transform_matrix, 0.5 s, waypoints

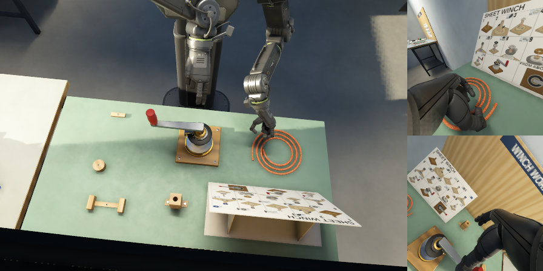R 385 43 1153, 0 -7 -100, 99 10 -1, 81, tips 13 -10 103, 20 89 104, 6 89 105, -8 33 56, -18 32 51. L 393 276 875, 46 -23 -86, -41 -91 2, 14, tips 13 -19 91, 14 -56 91, 6 -37 62, -8 -34 55, -18 -33 50. Camera 840 64 1819, -41 0 -91, -9 100 4
right matrix: -0.102 0.995 -0.002 0.385 0.992 0.101 -0.072 0.043 -0.072 -0.009 -0.997 1.153; gripper: 0.081; thumb: 0.013 -0.010 0.103; index: 0.020 0.089 0.104; middle: 0.006 0.089 0.105; ring: -0.008 0.033 0.056; little: -0.018 0.032 0.051
left matrix: 0.788 -0.407 0.463 0.393 -0.338 -0.913 -0.227 0.276 0.515 0.022 -0.857 0.875; gripper: 0.014; thumb: 0.013 -0.019 0.091; index: 0.014 -0.056 0.091; middle: 0.006 -0.037 0.062; ring: -0.008 -0.034 0.055; little: -0.018 -0.033 0.050

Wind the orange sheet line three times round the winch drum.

right matrix: -0.102 0.995 -0.002 0.385 0.992 0.102 -0.072 0.043 -0.072 -0.009 -0.997 1.153; little: -0.018 0.032 0.050
left matrix: 0.851 -0.290 0.439 0.378 -0.258 -0.957 -0.132 0.270 0.458 -0.001 -0.889 0.817; gripper: 0.009; thumb: 0.014 -0.024 0.091; index: 0.014 -0.054 0.092; middle: 0.006 -0.037 0.061; ring: -0.009 -0.034 0.055; little: -0.017 -0.033 0.050
